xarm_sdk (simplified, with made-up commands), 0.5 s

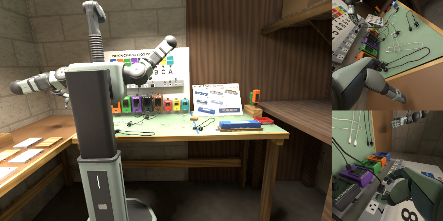R 542 -134 318, 67 0 -74, -1 100 0, 38, tips 13 14 104, 20 65 105, 5 65 105, -8 34 55. L 333 381 174, 0 -1 -100, -43 90 -1, 81, tips 13 10 103, 18 -89 104, 3 -90 105, -11 -90 102. Base. Camera -905 -416 447, 97 6 -25, 4 -100 -5
right.set_servo_cartesian([541.6, -134.5, 318.3, -179.9, 42.0, -179.5])
right.set_gripper_position(406)
right.move_thumb(12.7, 13.8, 104.3)
right.move_index(19.7, 64.6, 105.4)
right.move_middle(5.3, 65.0, 105.0)
right.move_ring(-8.1, 34.0, 55.1)
left.set_servo_cartesian([333.2, 381.4, 173.6, -179.5, 0.0, -154.8])
left.set_gripper_position(850)
left.move_thumb(12.6, 10.3, 103.3)
left.move_index(17.7, -89.0, 104.3)
left.move_middle(3.4, -89.5, 105.3)
left.move_ring(-10.6, -90.1, 102.1)
base.move(0.0, 0.0, 0.0)

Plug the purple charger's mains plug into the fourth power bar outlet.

right.set_servo_cartesian([520.7, -134.6, 319.1, -180.5, 41.4, -180.0])
right.set_gripper_position(407)
right.move_thumb(12.5, 14.6, 104.4)
right.move_index(19.5, 64.3, 105.4)
right.move_middle(5.4, 65.1, 105.1)
right.move_ring(-8.0, 33.6, 54.5)
left.set_servo_cartesian([333.6, 381.4, 173.5, -179.5, -0.1, -154.8])
